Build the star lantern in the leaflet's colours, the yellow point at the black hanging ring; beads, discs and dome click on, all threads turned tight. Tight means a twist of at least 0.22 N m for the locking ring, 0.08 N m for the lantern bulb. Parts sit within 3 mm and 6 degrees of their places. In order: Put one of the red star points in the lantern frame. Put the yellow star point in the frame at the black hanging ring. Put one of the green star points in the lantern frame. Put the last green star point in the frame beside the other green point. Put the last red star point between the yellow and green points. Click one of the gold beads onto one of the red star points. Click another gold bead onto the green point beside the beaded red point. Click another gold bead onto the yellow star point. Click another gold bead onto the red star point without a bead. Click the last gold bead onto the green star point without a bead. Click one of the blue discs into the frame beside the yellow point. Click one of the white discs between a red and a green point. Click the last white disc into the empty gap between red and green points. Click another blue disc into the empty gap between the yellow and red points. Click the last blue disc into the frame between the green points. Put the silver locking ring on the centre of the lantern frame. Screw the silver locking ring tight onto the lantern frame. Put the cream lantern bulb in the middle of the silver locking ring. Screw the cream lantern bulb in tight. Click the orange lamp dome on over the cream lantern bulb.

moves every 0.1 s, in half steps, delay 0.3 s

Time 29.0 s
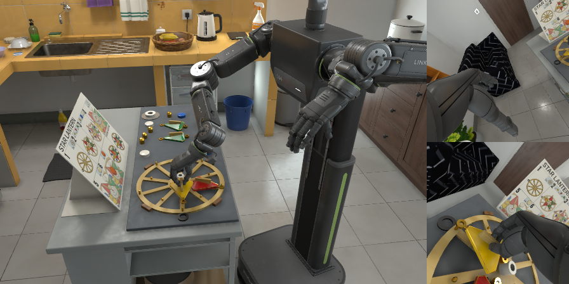C532 R471689491493600499402493483004t513530604i520546605m506546606r492536548l482534543e490624568 L552602419500600500592500539080t513510603i518411604m503410605r489410602l476412586e646570444

hold
hold
R502500501
R501500498
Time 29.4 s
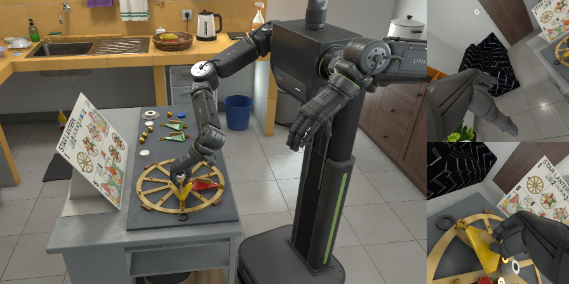C532 R471690491493600499401493485004t513530604i520546605m506546606r492536548l482534543e491623567 L552602420500600500592500539080t513510603i518411604m503410605r489410602l476412586e646570444

R501504498
R501506498
R500508500
R501508503
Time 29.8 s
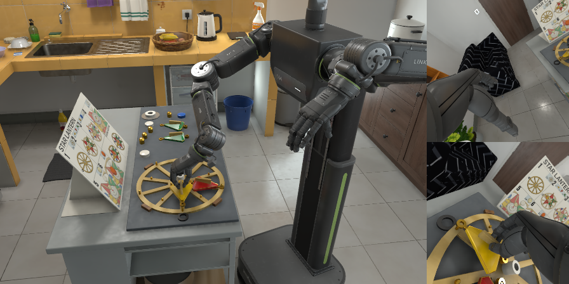C532 R471690490493600499401493484004t513530604i520546605m506546606r492536548l482534543e491624567 L552602419500600500592500539080t513510603i518411604m503410605r489410602l476412586e646570444

R501510503
R501512503
R501514503
R501516503
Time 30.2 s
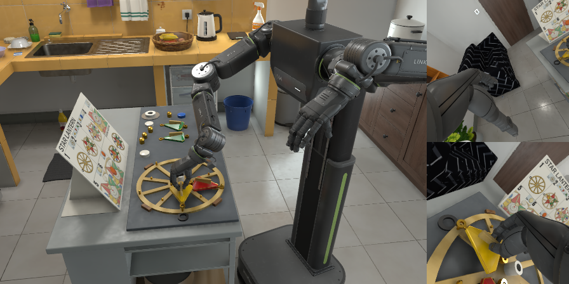C532 R471692490493600499401493485004t513530604i520546605m506546606r492536548l482534543e491624566 L552602419500600500592500539080t513510603i518411604m503410605r489410602l476412586e646570444

R502516504
R503516502
hold
hold
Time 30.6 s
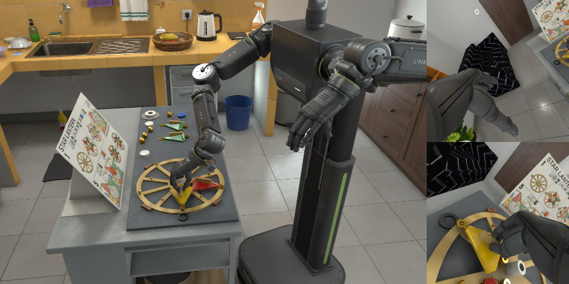C532 R471694490493600499401493484004t513530604i520546605m506546606r492536548l482534543e492625566 L552602419500600500592500539080t513510603i518411604m503410605r489410602l476412586e646570444

hold
R501500503
hold
hold
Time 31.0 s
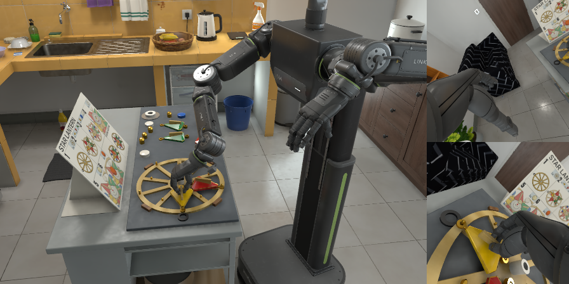C532 R471696490493600499401493484004t513530604i520546605m506546605r492536548l482534543e493627566 L552602419500600500592500539080t513510603i518411604m503410605r489410602l476412586e646570444

Rt500506498i500497499m499497498
Rt500501500i500500501m500499500
Rt500499500i500501500m500501500
Rt500498500i500502500m500502500
Rt500498500i500502499m500502500
R501498503t500497500i500503500m500503500
Rt500492500i500509500m500511500r500500501l500499502
Ri500510500r500497503l500499504
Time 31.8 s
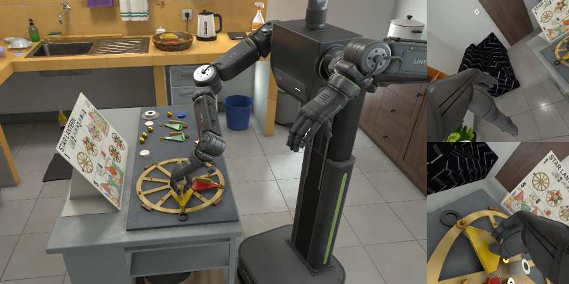C532 R471696490493600499401493484008t513528604i520548606m506547606r492536548l482534543e493627566 L552602419500600500592500539080t513510603i518411604m503410605r489410602l476412586e646570444

Rt500495500r500498505
Rm499503500r500500504
Rr500500503l500500501
Rl500500501
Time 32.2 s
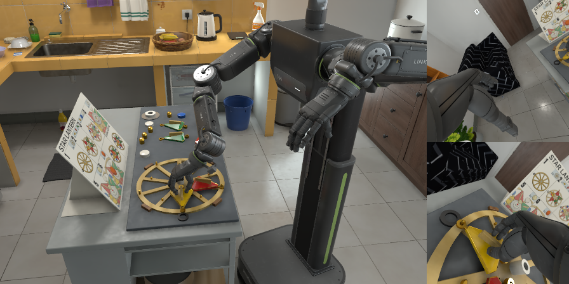C532 R471696490493600499401493484024t513521604i520557605m506557606r492534550l482533546e493627566 L552602419500600500592500539080t513510603i518411604m503410605r489410602l476412586e646570444

Rr500500502l500500501
Rr500500502l501500503
R501488503
R501470503l500500501
R491454518501490496500
R473448544501474491500e454454566
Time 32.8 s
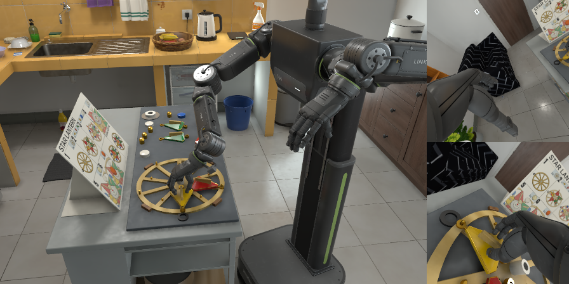C532 R471696490493600499401493484027t513520604i520559605m505559606r492534555l482533549e493627566 L552602419500600500592500539080t513510603i518411604m503410605r489410602l476412586e646570444

R451454585503456488500l501500500
R437466621505438484500
R431478648508426484500e453440673
R434486665509418482500e468432678
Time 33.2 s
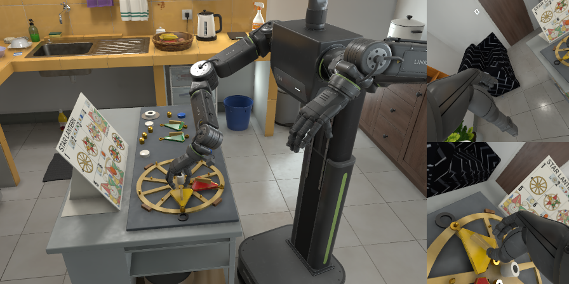C532 R470691492495600499402495480027t513520604i520559605m505559606r492534555l482533550e490624569 L552602419500600500592500539080t513510603i518411604m503410605r489410602l476412586e646570444

R446492673510416485500e486428670
R457494678508418488500e500428656
R468496678506420492500e514430646
R478498682503422495500
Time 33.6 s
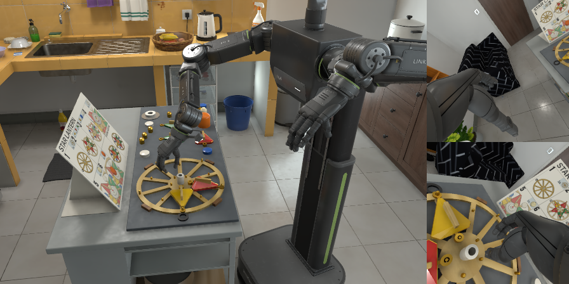C532 R459687514503600504418505443027t513520604i520559605m505559606r492534555l482533550e482615593 L552602420500600500592500539080t513510603i518411604m503410605r489410602l476412586e646570444

R487500683501424496500
R496502684499426497500
R506504684498428499500
R514508682497430501500
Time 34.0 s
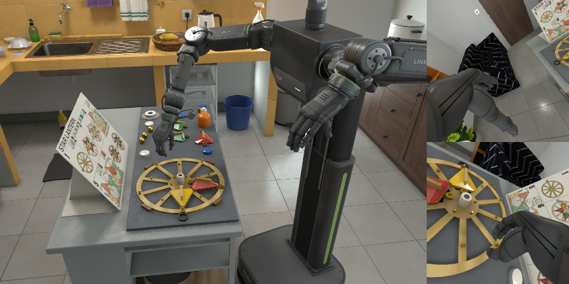C532 R454687538505599509445511417027t513520604i520559605m505559606r492534555l482533550e482604617 L552602419500600500592500539080t513510603i518411604m503410605r489410602l476412586e646570444

R522510677490432501500
R527514669481436500500
R525516646474446500500
R522518615471460497500
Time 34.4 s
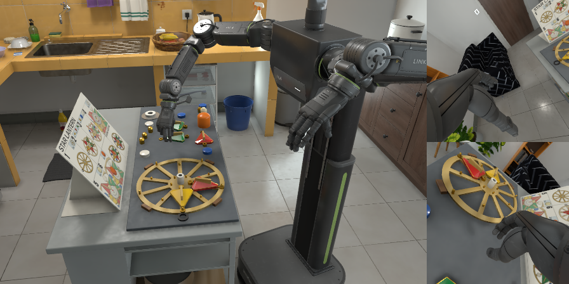C532 R454688569501599511485511402027t513520604i520559605m505559606r492534555l482533550e491602636 L552602420500600500592500539080t513510603i518411604m503410605r489410602l476412586e646570444

R514516577475474498500
R507510543484486499500
hold
hold
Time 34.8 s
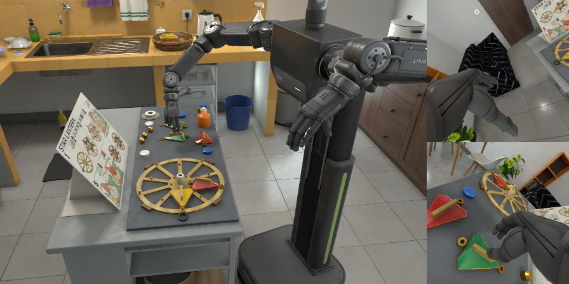C532 R458690590500600498512498401027t513520604i520559605m505559606r492534555l482533550e501606649 L552602420500600500592500539080t513510603i518411604m503410605r489410602l476412586e646570444

hold
R503500502
hold
R501506498t500505500i500495500m500494500
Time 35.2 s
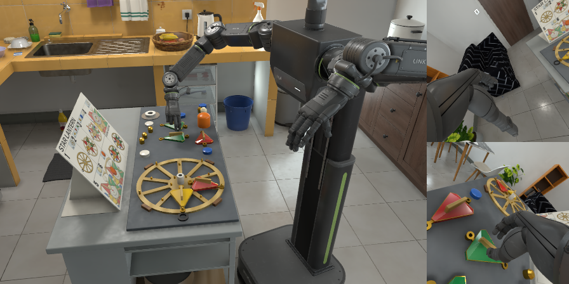C532 R458691594500600493517493402027t513520604i520559605m505559606r492534555l482533550e503607650 L552602420500600500592500539080t513510603i518411604m503410605r489410602l476412586e646570444

R496518495500502500500
R496530492i500495500m500494500
R497538493t500504500i500495500m500494500e483514479
R498534496t500504500i500495500m500494500e486514481
Ri500495500m500494500
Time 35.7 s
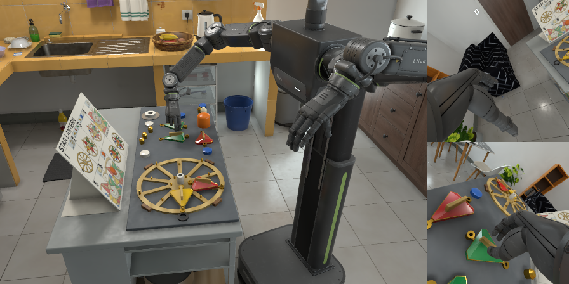C532 R458692594500600493516493402020t513523604i520556605m505555606r492534555l482533550e503608650 L552602420500600500592500539080t513510603i518411604m503410605r489410602l476412586e646570444

Rt499504500i500494500m500494499
Rt499504500i500494500m500494499
Rt500503500i500494500m500499499
Rt500503499i499498499m500498499
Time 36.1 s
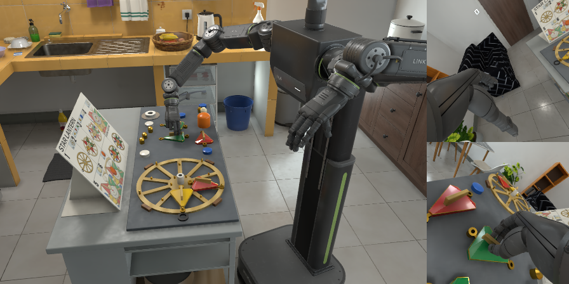C532 R457698593501600493516493401008t513528604i520549606m505547606r492534555l482533550e501610647 L552602420500600500592500539080t513510603i518411604m503410605r489410602l476412586e646570444

Rt501508497i498497498m500496498r500500499l500500499
Rt501512496i498495497m500494497r500500497l500500498
R502500501t501513496m499493497
Ri499494498l500500498
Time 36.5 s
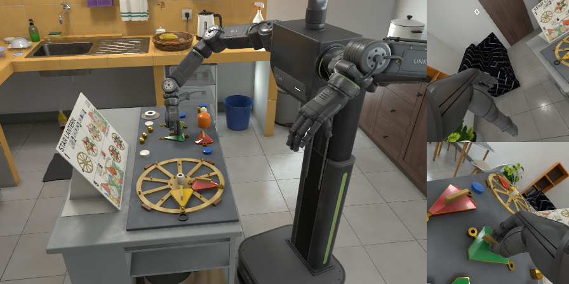C532 R457698593500600493516493401005t513528605i520546606m505546606r492534555l482533550e501610647 L552602420500600500592500539080t513510603i518411604m503410605r489410602l476412586e646570444

Rr500500498l500500498
Rr500500498
R502500501r500500498l500500498
hold
Rr500500498l500501498
hold
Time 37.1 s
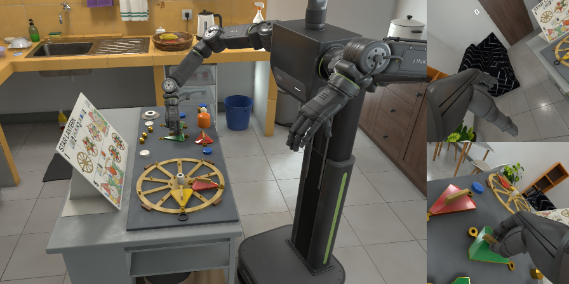C532 R457698593500600493516493401004t513530604i520546605m505545606r492534551l482533546e501610647 L552602420500600500592500539080t513510603i518411604m503410605r489410602l476412586e646570444

hold
Rr500501499l500501499
hold
R503500499
hold
Rr499501499l500500499
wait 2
R502484494507504500500
R502470482516508501500
R499458447525520502500
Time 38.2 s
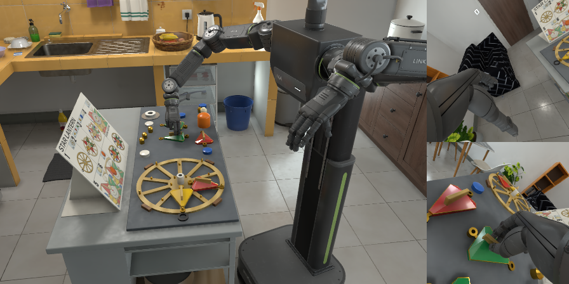C532 R457698593500600493516493401004t512529604i520546605m505545605r491535547l482535543e501610647 L552602420500600500592500539080t513510603i518411604m503410605r489410602l476412586e646570444

R499456408529536503500
R496460368523550501500e451458451
R495466341513562502500
R494474328506568502500e430466406
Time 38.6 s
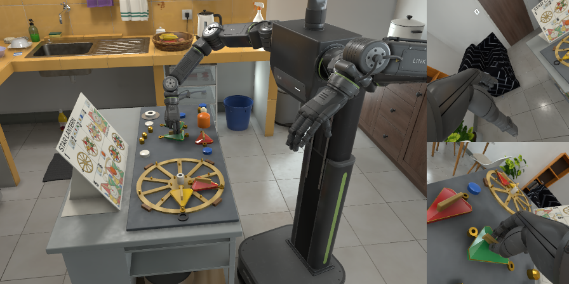C532 R457694589500600502510502401004t512529604i520546605m505545606r491535547l481535543e500607647 L552602420500600500592500539080t513510603i518411604m503410605r489410602l476412586e646570444

R494480324499570502500e434486394
R496486322493570503500e445514391
R497490323487570506500
R499496331481568511500
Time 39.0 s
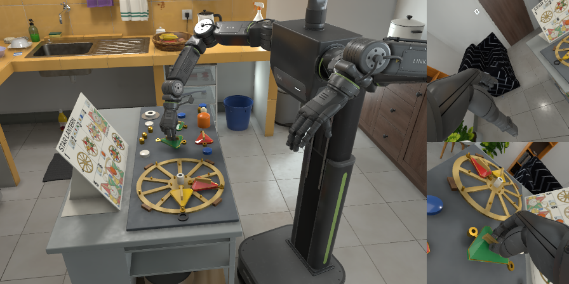C532 R456690566502599512479512403004t512529604i520546605m505545606r491535547l481535543e492602638 L552602420500600500592500539080t513510603i518411604m503410605r489410602l476412586e646570444

R498500347475564517500
R497506378476552518500
R499508411479540517500
R499508447485526512500
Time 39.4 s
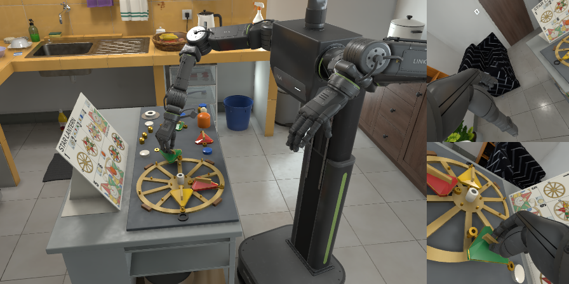C532 R456689539503600506446507416004t512529604i520546605m505545606r491535547l481535543e484605622 L552602419500600500592500539080t513510603i518411604m503410605r489410602l476412586e646570444

hold
hold
hold
hold
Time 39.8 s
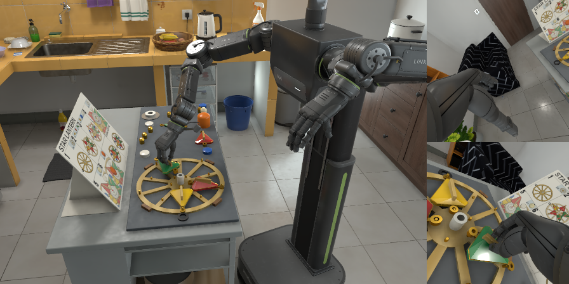C532 R455690525495600496430494429004t512529604i520546605m505545606r491535547l481535543e484616612 L552602419500600500592500539080t513510603i518411604m503410605r489410602l476412586e646570444

hold
hold
hold
hold
R499498504
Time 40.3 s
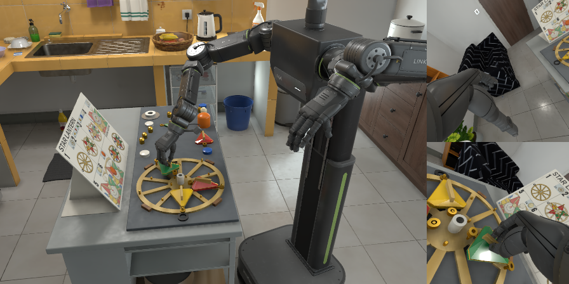C532 R455690524494600495429493430004t512529604i520546605m505545606r491535547l481535543e485618612 L552602419500600500592500539080t513510603i518411604m503410605r489410602l476412586e646570444

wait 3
R499500504
R498502506
R498504506500498500500
R499506504
R501508503
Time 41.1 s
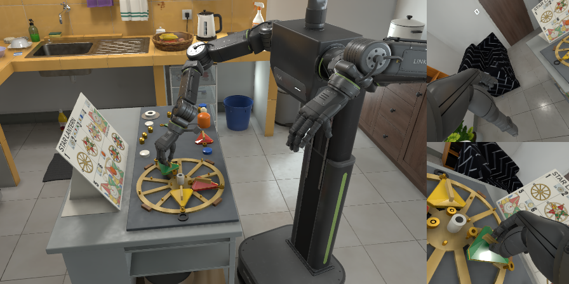C532 R455690524494600495429493430004t512529604i520546605m505545606r491535547l481535543e485618612 L552602419500600500592500539080t513510603i518411604m503410605r489410602l476412586e646570444

R502510501
R502512501
R501512503
R502514504
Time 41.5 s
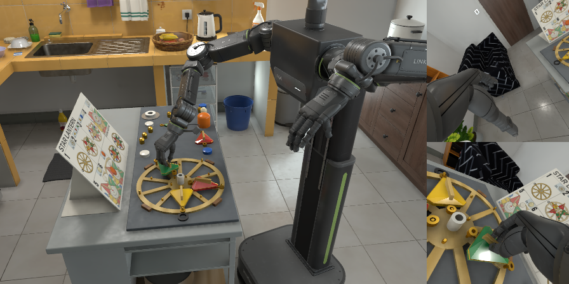C532 R454691525495600495430493429004t512529604i520546605m505545606r491535547l481535543e485619612 L552602419500600500592500539080t513510603i518411604m503410605r489410602l476412586e646570444

R502516504
R502516504
R501514503
R501510503
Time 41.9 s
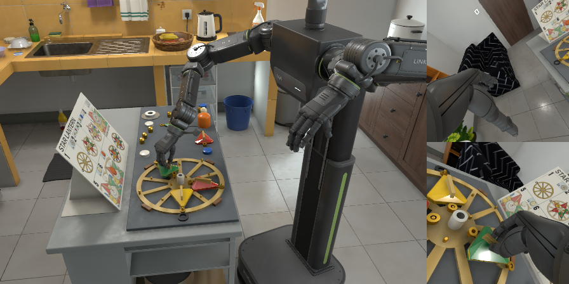C532 R454693525495600495430493429004t512529604i520546605m505545606r491535547l481535543e485620612 L552602419500600500592500539080t513510603i518411604m503410605r489410602l476412586e646570444

hold
hold
hold
Rt500509497i499496498m500495498r500501500
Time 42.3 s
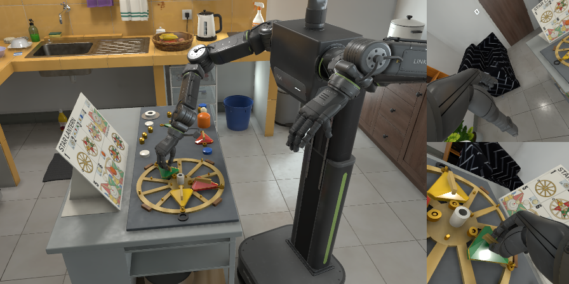C532 R454696525495600495430493429004t513529604i520546605m505545606r491535547l481535543e486621611 L552602419500600500592500539080t513510603i518411604m503410605r489410602l476412586e646570444

Rt500503499i500499499m500498499
Rt500499500i500501500m500501500r500499500
Rt500499500i500501500m500501500r500499500
Rt500498500i500502500m500502500
Rt500497500i500502500m500502500
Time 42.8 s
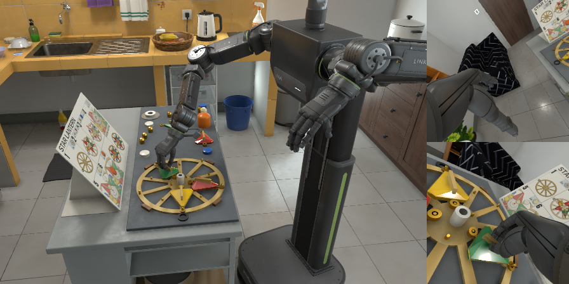C532 R454696525495600495430493429006t513528605i520547605m505547606r491535547l481535543e486621611 L552602419500600500592500539080t513510603i518411604m503410605r489410602l476412586e646570444

Rt500494500i500507500m500507499r500500501l500500501
Rt500491500i500510500m500511499
Rt500494500r500499505l501498504
Rt500497500r500499504l501497504
Rl501499505
Rr500500502l500500503
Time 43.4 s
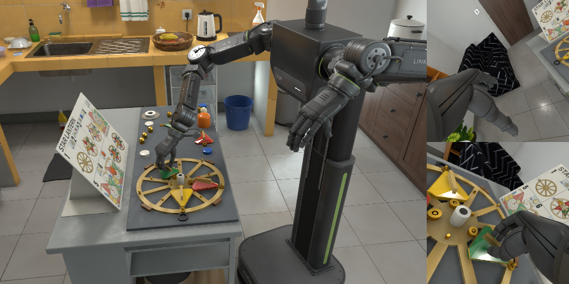C532 R455696525495600495430493429022t512521605i520556605m505555605r491535548l481535543e486622611 L552602419500600500592500539080t513510603i518411604m503410605r489410602l476412586e646570444

Rl500500502
R502498501r500500502
R502494501l500500501e494490494
R502478501502500497500r500500502e491478496
R500462507505500496500e487464501
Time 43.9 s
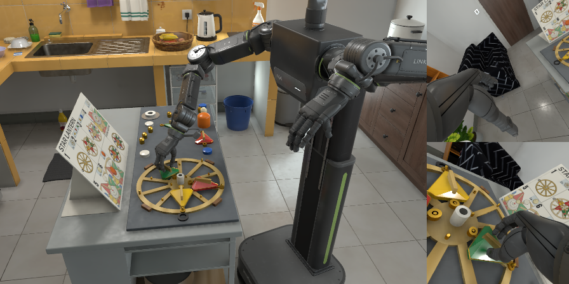C532 R454696525495600495430493429027t512520605i520559605m505559605r491534553l482533549e486621611 L552602419500600500592500539080t513510603i518411604m503410605r489410602l476412586e646570444

R499456538508494491500
R500460577513488487500
R502474621517480485500
R502486653517474485500
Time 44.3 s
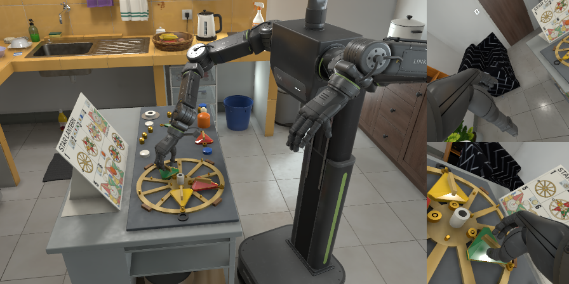C532 R455694525495600496430494429027t512520605i520559605m505559605r492534555l482533550e485619611 L552602419500600500592500539080t513510603i518411604m503410605r489410602l476412586e646570444

R501494673515472488500
R502498681511470491500e541438611
R503498684507470493500
R503500684503470495500
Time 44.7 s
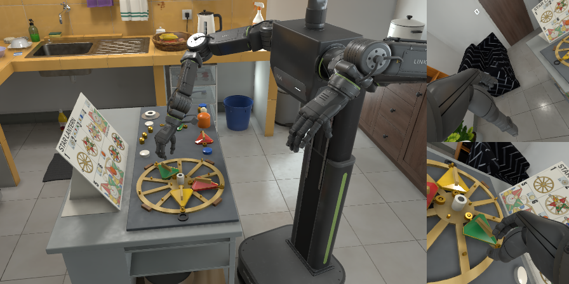C532 R455689539502600504436504423027t512520605i520559605m505559605r492534555l482533550e485610621 L552602419500600500592500539080t513510603i518411604m503410605r489410602l476412586e646570444

R503500684501470498500
R503502684498470499500
R503504687494470501500
R505506685489470502500
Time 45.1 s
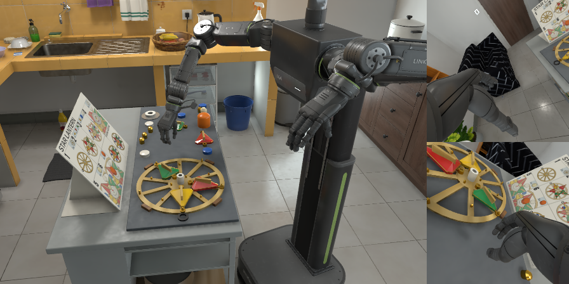C532 R455689567505599509449510415027t512520605i520559605m505559605r492534555l482533550e492601638 L552602420500600500592500539080t513510603i518411604m503410605r489410602l476412586e646570444

R503506680482470505500
R503506665477472509500
R503506634476478511500
R501508599479484510500
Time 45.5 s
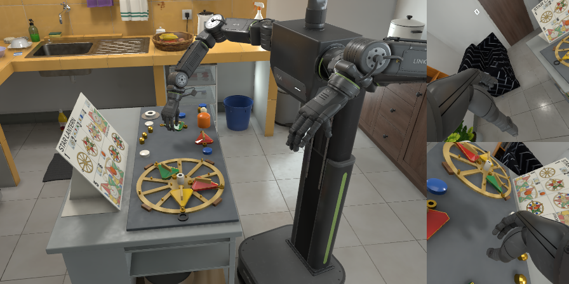C532 R455690595503600508463509407027t512520605i520559605m505559605r492534555l482533550e505600653 L552602420500600500592500539080t513510603i518411604m503410605r489410602l476412586e646570444

R499506559486490507500
hold
hold
R502500504
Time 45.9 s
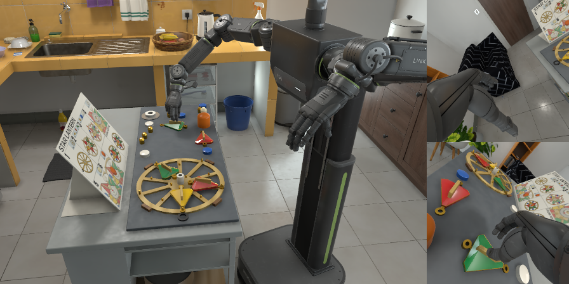C532 R455691616500600498474498403027t512520605i520559605m505559605r492534555l482533550e513601659 L552602420500600500592500539080t513510603i518411604m503410605r489410602l476412586e646570444

hold
hold
R497498493500494500500
R494498487500488500500
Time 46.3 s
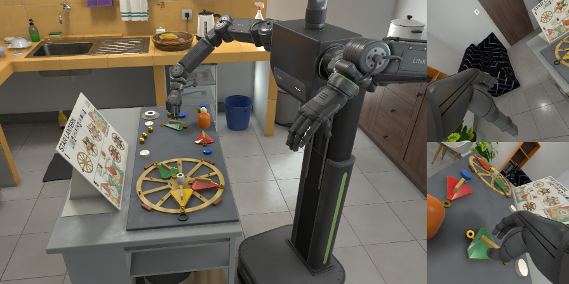C532 R455692621498600493478493403027t512520605i520559605m505559605r492534555l482533550e513602659 L552602420500600500592500539080t513510603i518411604m503410605r489410602l476412586e646570444

R493496486
hold
R499498497
hold
hold
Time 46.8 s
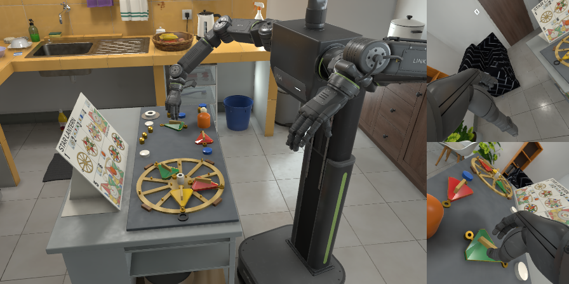C532 R455692620498600493481493402027t512520605i520559605m505559605r492534555l482533550e512603658 L552602420500600500592500539080t513510603i518411604m503410605r489410602l476412586e646570444

hold
hold
hold
R501498498
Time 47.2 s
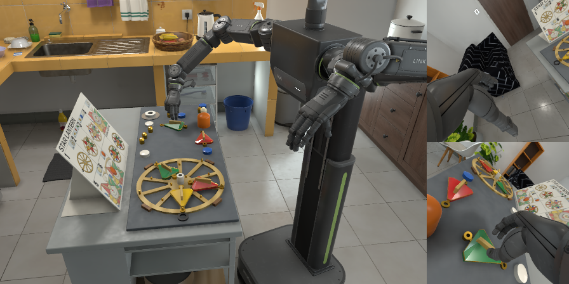C532 R454692619498600493483493402027t512520605i520559605m505559605r492534555l482533550e512603658 L552602420500600500592500539080t513510603i518411604m503410605r489410602l476412586e646570444

R502498497
hold
hold
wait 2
R502512501t500506500i500495500m500496500
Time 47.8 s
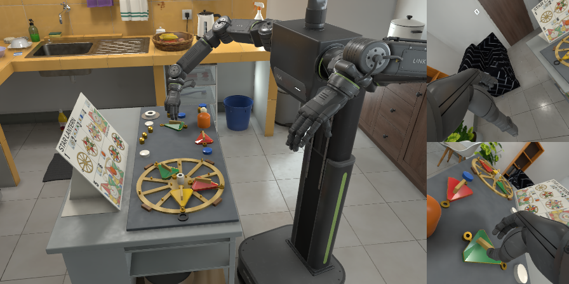C532 R454692619498600493483493402027t512520605i520559605m505559605r492534555l482533550e512603658 L552602420500600500592500539080t513510603i518411604m503410605r489410602l476412586e646570444

R501524503
R501536503i500494500m500496500
R501536503t500505500i500494500m500496500
R503528502t500504500i500494500m500496500
Rt500505500i500494500m500496500
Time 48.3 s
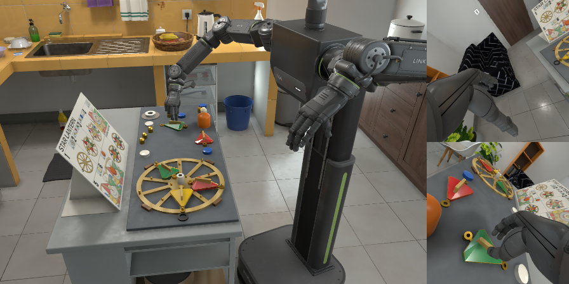C532 R454693619498600493483493402020t512524605i520555605m505556605r492534555l482533550e511604657 L552602420500600500592500539080t513510603i518411604m503410605r489410602l476412586e646570444

Rt500505500i500494500m500496500
Rt500505500i499499500m500496500
Rt500500499m500496500
Rt500500499i499500499m500495500
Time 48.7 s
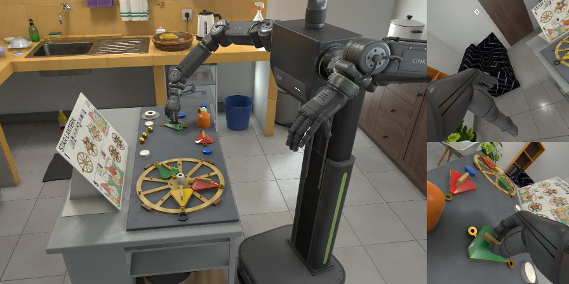C532 R454698619498600493483493402009t513529605i520549606m505552605r492534555l482533550e509606655 L552602420500600500592500539080t513510603i518411604m503410605r489410602l476412586e646570444

Rt501504499i500496499m501500500
Rt501510498i500494499m500499499r500500499
Rt501515496i499493498m500497498r500500497l501500498
Rt501515495i498492497m499495497
